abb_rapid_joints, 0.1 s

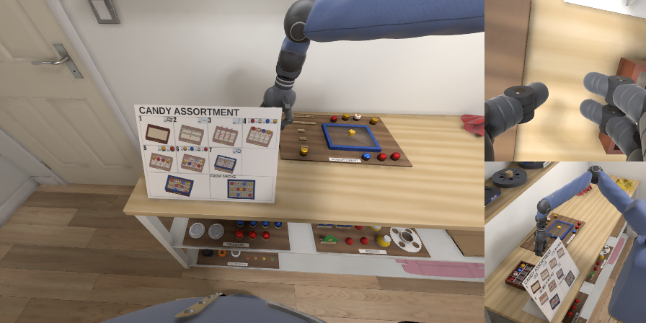R joints 111 28 -108 106 -70 18 69, 737 -38 87, -1 13 -99, -17 98 13, 33, tips 0 -28 177, 15 27 178, -15 27 178. Torso joints 520. Base. Camera 135 5 554, 66 8 -75, 11 -99 0
MoveAbsJ [111.3,27.9,-107.9,105.9,-70.0,17.9,69.3], vmax, fine, tool0;
g_MoveTo 32.8;
Set_thumb [0.0,-28.5,176.6];
Set_index [15.2,27.0,177.9];
Set_middle [-15.2,26.6,178.5];
Set_torso [520.0];
Set_base [0.0,0.0,0.0];

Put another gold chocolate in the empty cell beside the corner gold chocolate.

MoveAbsJ [114.2,32.6,-111.3,110.2,-69.7,18.1,71.9], vmax, fine, tool0;
g_MoveTo 32.9;
Set_thumb [0.0,-28.8,176.6];
Set_index [15.2,26.6,177.9];
Set_middle [-15.2,26.6,178.4];
